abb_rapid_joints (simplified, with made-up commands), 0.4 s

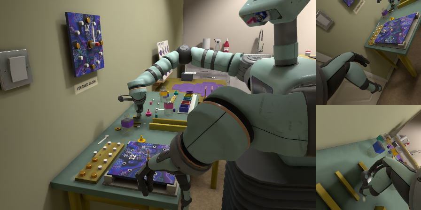R joints 106 49 -109 79 -131 109 -75, 592 -279 15, 0 0 -100, 2 -100 0, 14, tips 14 20 91, 14 56 91, 5 37 57. L joints 93 122 -86 122 130 -52 -2, 417 395 143, -1 0 -100, -86 50 0, 66, tips 12 0 104, 17 -79 105, 3 -79 105. Torso joints 187. Base. Camera 399 702 430, 9 -94 -34, -100 -10 -1
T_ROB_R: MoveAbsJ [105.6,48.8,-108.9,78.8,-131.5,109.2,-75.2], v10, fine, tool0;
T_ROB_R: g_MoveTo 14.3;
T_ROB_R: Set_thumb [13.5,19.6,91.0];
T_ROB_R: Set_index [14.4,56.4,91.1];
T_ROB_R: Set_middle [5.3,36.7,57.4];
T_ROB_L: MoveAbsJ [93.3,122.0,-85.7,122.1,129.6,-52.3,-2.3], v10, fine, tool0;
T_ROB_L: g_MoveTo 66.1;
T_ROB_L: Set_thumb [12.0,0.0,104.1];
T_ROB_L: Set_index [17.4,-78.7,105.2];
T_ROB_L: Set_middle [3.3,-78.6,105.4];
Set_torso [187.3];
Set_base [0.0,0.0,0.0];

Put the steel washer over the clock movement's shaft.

T_ROB_R: MoveAbsJ [109.8,42.5,-106.3,87.8,-133.6,112.2,-73.5], v300, fine, tool0;
T_ROB_R: g_MoveTo 0.0;
T_ROB_R: Set_thumb [14.6,27.1,88.4];
T_ROB_R: Set_index [15.4,50.4,89.5];
T_ROB_R: Set_middle [5.3,36.7,54.8];
T_ROB_L: MoveAbsJ [93.4,122.1,-85.7,122.1,129.7,-52.4,-2.2], v10, fine, tool0;
T_ROB_L: g_MoveTo 66.7;
T_ROB_L: Set_thumb [12.2,0.0,104.1];
T_ROB_L: Set_index [17.5,-78.8,105.1];
T_ROB_L: Set_middle [3.3,-78.9,105.4];
Set_base [0.0,-0.1,0.0];
